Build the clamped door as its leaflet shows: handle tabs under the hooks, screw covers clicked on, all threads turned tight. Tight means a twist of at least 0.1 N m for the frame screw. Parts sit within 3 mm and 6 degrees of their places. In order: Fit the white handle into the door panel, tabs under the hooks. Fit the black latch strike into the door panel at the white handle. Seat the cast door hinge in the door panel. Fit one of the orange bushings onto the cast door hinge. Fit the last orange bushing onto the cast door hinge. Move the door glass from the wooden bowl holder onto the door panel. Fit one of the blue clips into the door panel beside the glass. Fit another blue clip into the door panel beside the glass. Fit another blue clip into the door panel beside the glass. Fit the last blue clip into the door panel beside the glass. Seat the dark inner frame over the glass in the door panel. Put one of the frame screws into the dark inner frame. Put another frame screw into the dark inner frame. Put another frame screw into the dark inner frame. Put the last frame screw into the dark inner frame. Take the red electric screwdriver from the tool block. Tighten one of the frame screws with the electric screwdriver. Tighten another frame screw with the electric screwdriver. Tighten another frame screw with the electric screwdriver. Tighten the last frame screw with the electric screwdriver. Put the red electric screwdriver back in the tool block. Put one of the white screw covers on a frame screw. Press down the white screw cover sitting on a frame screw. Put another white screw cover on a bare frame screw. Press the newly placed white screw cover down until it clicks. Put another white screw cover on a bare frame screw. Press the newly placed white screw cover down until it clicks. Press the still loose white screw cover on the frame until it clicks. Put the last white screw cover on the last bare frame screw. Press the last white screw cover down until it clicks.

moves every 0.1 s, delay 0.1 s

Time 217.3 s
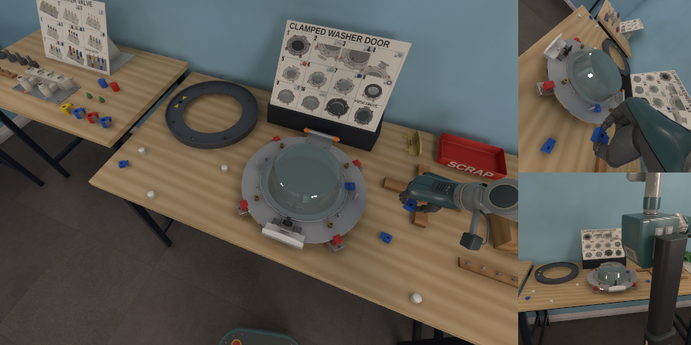C555 R595650328513597521422497563009t516529624i516562626m507545563r490543556l478542551e622566232

R470499509500505500500
R459500513500508499500
R449500517500509499500
R444500519501510499500
R442499520501511499500
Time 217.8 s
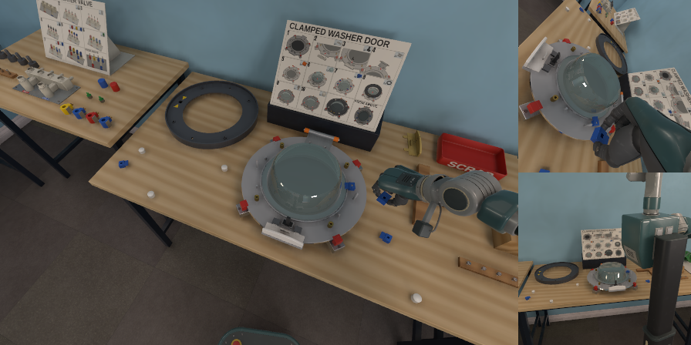C555 R573650335516597519431497572009t516529624i516562626m507545563r490543556l478542551e619573242

R440499520501512500500
R438499520501513500500
R437499521501512499500
R437500521501512499500
R438500521501512500500
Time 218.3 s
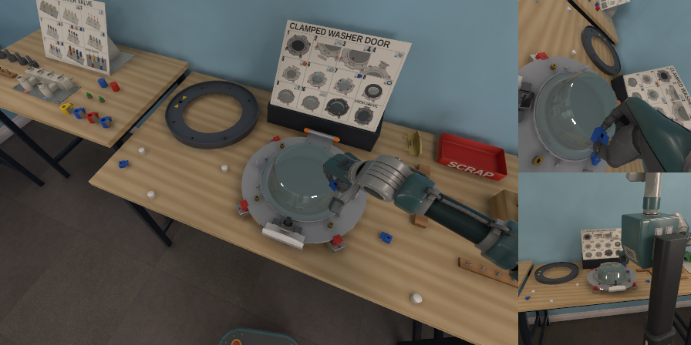C555 R545650344519597516446497584009t516529624i516562626m507545563r490543556l478542551e609588256

R438500520501512500500e454528541
R437499520501511499500
R437499520501511499500
R438500520500511500500
R443504518500510500500
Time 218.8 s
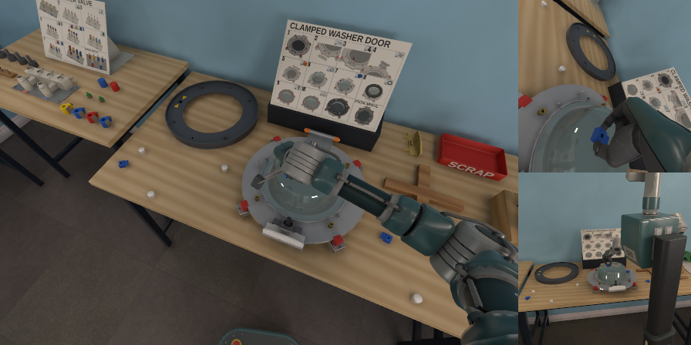C555 R513650355522597511465497594009t516529624i516562626m507545563r490543556l478542551e584604277

R449511516501509499500e446508523
R462525511501507499500
R475537508501505500500
R488545503
R496547500
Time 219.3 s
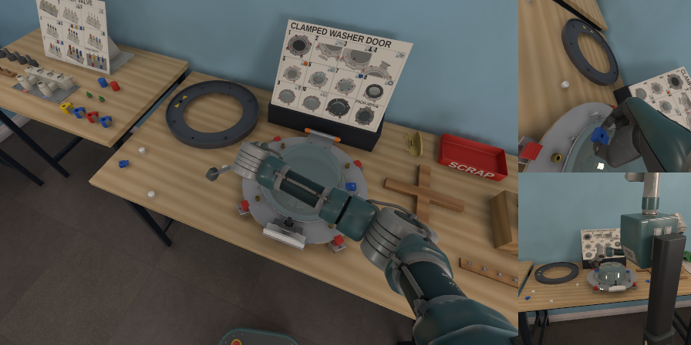C555 R493664362523597508478497598009t516529624i516562626m507545563r490543556l478542551e556611286

R500538499
R501526499
R500513499
hold
hold
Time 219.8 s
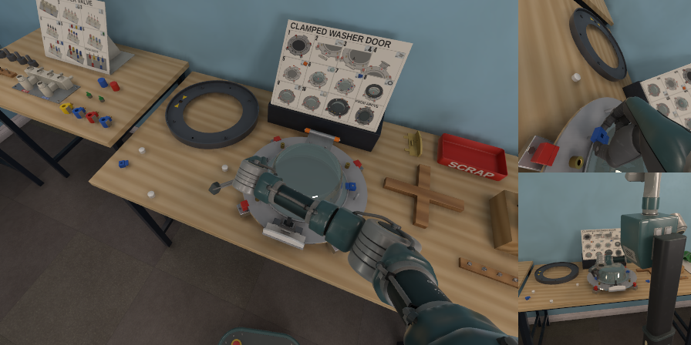C555 R493676362523597508478497597009t516529624i516562626m507545563r490543556l478542551e553614283

hold
Rt501516495
hold
R500500498
hold
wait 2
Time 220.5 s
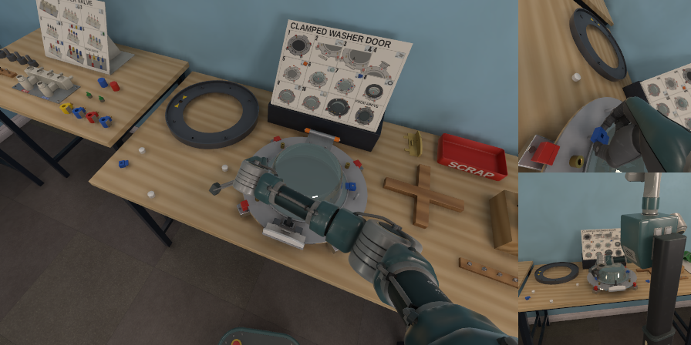C555 R493676361523597508478497597009t516529624i516562626m507545563r490543556l478542551e553614283

R500502500501501500500
R500503500
R500504500501502500500e497498502
R500503500e497498503
hold
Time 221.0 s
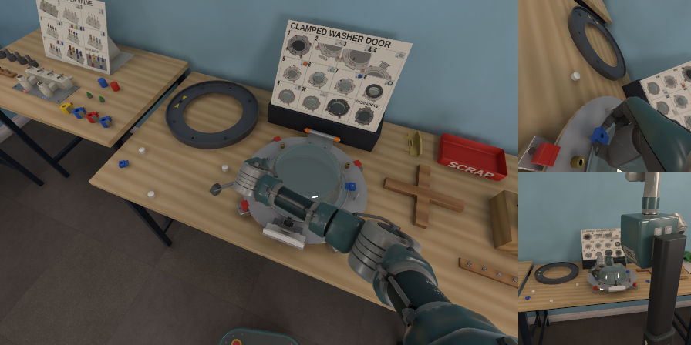C555 R493678362523597509480496598009t516529624i516562626m507545563r490543556l478542551e553615283

R499500499500501500500
hold
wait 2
R498501499
R498502499
R499503499
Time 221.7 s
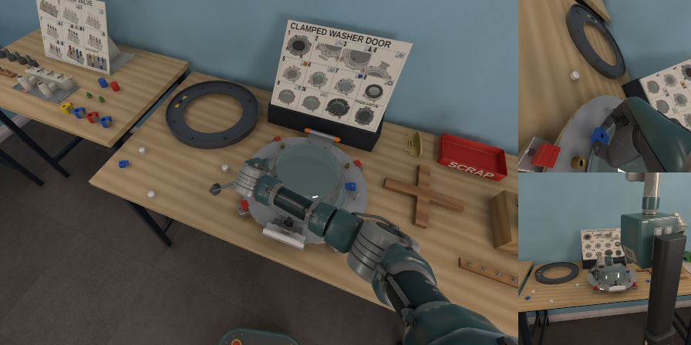C555 R493679362523597508481496598009t516529624i516562626m507545563r490543556l478542551e552614283

R499504499
R499505499
R499505499
R499504499
R499504499
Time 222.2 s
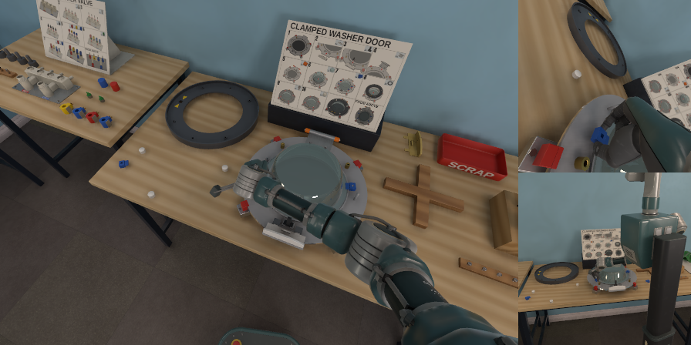C555 R493681362523597508481496598009t516529624i516562626m507545563r490543556l478542551e551615283

R499505499
R499505499
R499504500
R499504500
hold
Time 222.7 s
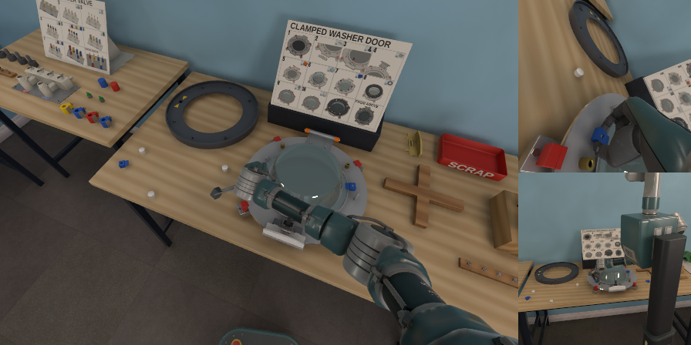C555 R493683362523597508481496598009t515529624i516562626m507545563r490543556l478542551e550616282

R499499499
hold
hold
hold
hold
Rt503516495i502483494
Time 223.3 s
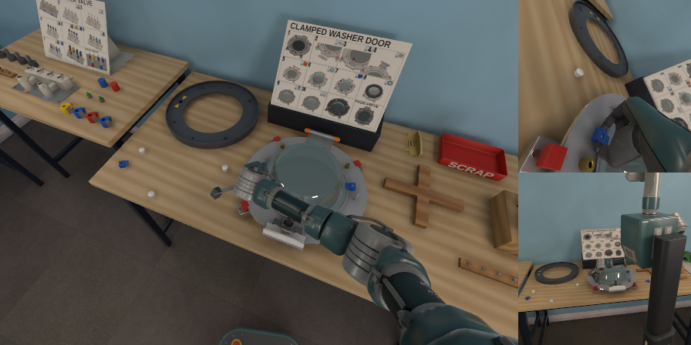C555 R493683362523597508481496598009t515529624i516562626m507545563r490543556l478542551e550616282

Rt502509498i501490497
R500499498t500501500i500499500
R500499498500500499500t500499500i501501500
R499499498t499499500i500502500
R499499498t500498500i500501500
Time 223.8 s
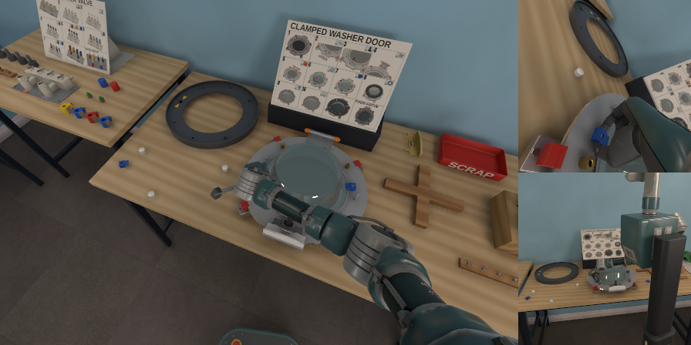C555 R493683362524597508481496598012t515527624i516564626m507545563r490543556l478542551e550616282

Rt500497500i500502500
R500499498t500495500i500506499m500499504r500499502l500499501
Rt500498500i500506499m500498507r500498506l501498505
R499499499t500499500i500504499m499499509r500498504l500498503
Ri499500500r500497504l501498506
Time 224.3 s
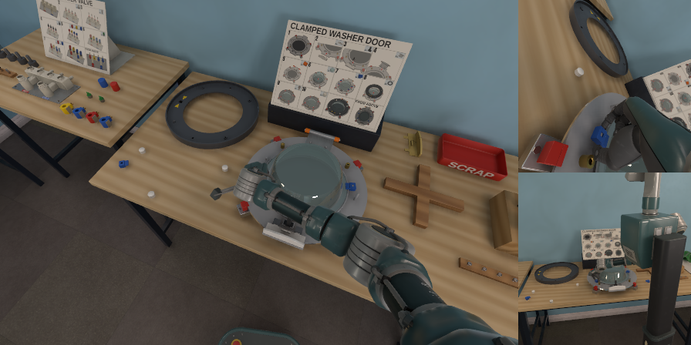C555 R493683361524597508481496598018t515523624i516571625m507543568r490542559l478541554e551616282

Rm500501505r500498504
Rm500500502l501499504
Rm500500502
R499496499r500500502l500500501
R498493499l500500501
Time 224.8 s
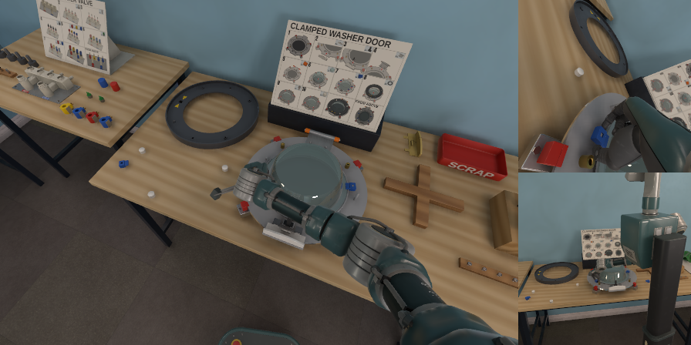C555 R493683361524597508481496598018t515524624i515570625m506543574r490539564l479539559e551616282

R499486497r500501501
R501478494500501500500t500497500i500502500r500501501
R506468489500502501500i500503500
R512462483499504502500t500497500i500503500
R521460476499506503500e533496493
